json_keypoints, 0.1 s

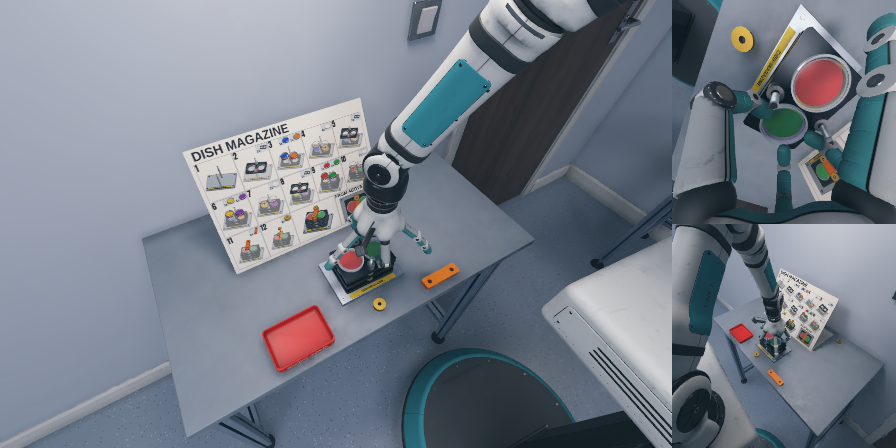R 452 294 80, 0 0 -100, 98 -21 0, 51, tips 0 -33 134, 110 -36 131, 19 27 135, -20 27 135, -109 -36 131. Base. Camera 105 537 687, 57 -24 -78, -39 -92 0
{"arm": {"points": [452.2, 294.2, 199.7, 417.8, 301.8, 79.7, 486.8, 286.8, 79.7], "thumb": [0.0, -33.1, 134.5], "index": [110.0, -36.0, 131.1], "middle": [19.3, 27.1, 135.4], "ring": [-19.8, 27.1, 134.8], "little": [-109.2, -35.9, 130.9]}, "base": [0.0, 0.0, 0.000]}

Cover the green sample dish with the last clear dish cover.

{"arm": {"points": [451.5, 294.6, 199.6, 424.7, 300.6, 79.5, 478.8, 288.8, 79.6], "thumb": [0.0, -31.1, 134.0], "index": [111.0, -36.0, 129.6], "middle": [18.7, 25.7, 135.6], "ring": [-19.3, 25.1, 134.3], "little": [-110.7, -35.9, 130.4]}, "base": [-0.1, -0.1, 0.000]}
